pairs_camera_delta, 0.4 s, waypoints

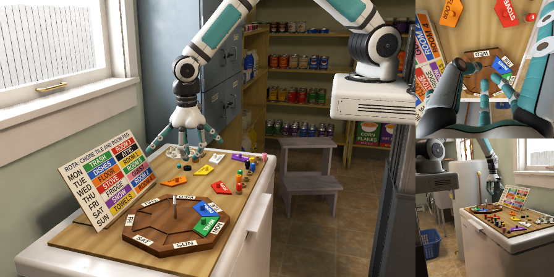R -56 46 1089, 2 95 32, 31 30 -90, 27, tips 0 -22 147, 112 -37 129, 12 17 147, -13 18 147, -113 -37 129. Base. Camera 568, -1 -95 -32

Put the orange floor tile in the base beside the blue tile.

position x=-35 y=+1 z=+91 rotation rx=+0.5 ry=+24.8 rz=+8.7 grip=+1 thumb thumb_x=+0 thumb_y=+0 thumb_z=+0 index index_x=+0 index_y=+0 index_z=+0 middle middle_x=+0 middle_y=+0 middle_z=+0 ring ring_x=+0 ring_y=+1 ring_z=+0 little little_x=+0 little_y=+0 little_z=+0
